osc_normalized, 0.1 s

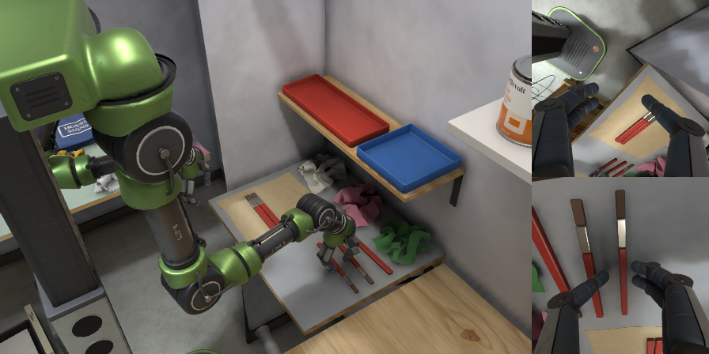R 513 -164 928, 1 0 -100, -100 2 -1, 31, tips 0 -24 145, 12 23 146, -12 23 147. L 292 225 1002, 8 -1 -100, 83 56 6, 59, tips 0 39 145, 12 -38 147, -12 -38 147. Base. Camera -50 -884 1997, 35 68 -64, 86 -50 -7

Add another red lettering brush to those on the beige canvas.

[-0.003, 0.001, -0.022, 0.000, 0.000, 0.000, 0.51, 0.000, 0.000, 0.000, 0.000, 0.000, 0.000, 0.000, 0.000, 0.000, 0.000, 0.000, 0.000, 0.000, 0.000, 0.000, 0.05, 0.000, 0.000, 0.000, 0.000, 0.000, 0.000, 0.000, 0.000, 0.000, 0.000, 0.000, 0.000]
